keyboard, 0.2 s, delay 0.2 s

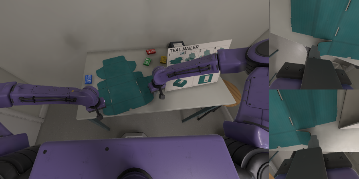R 132 627 314, 1 100 0, 94 -1 33, 0. L -210 627 195, -1 100 -1, 94 1 33, 0. Base. Head -2 61. Camera 676, 0 88 48, 100 0 0

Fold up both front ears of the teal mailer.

R> d2 f14 L> a1 f13 s1
